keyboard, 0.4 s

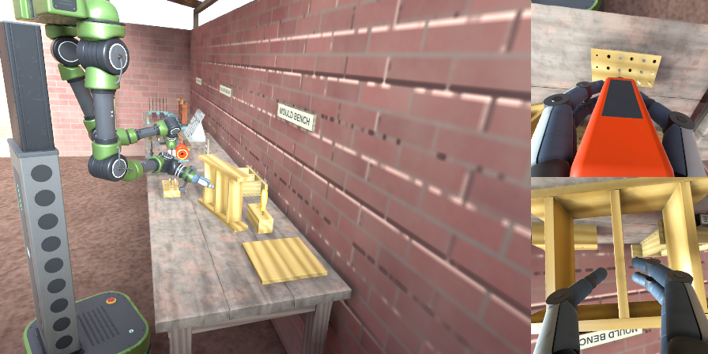R -228 571 1537, 70 50 50, -58 0 81, 34, tips 0 -26 145, 12 25 147, -12 25 146. L -488 567 1830, 0 100 0, -33 0 94, 35, tips 0 26 144, 12 -26 146, -12 -26 146. Base. Camera 745, 3 31 95, 100 -8 0

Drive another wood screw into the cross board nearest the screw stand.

R> x1 L> x15
